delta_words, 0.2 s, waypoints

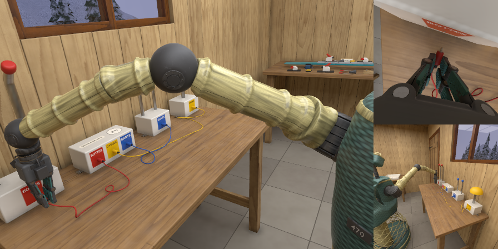R -495 492 665, -1 100 1, 57 0 82, 13. Base. Camera 548, -3 38 92, 100 8 0

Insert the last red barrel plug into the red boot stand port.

R left 6 down 1 away 4 tipaway 0 close 13 B500500500
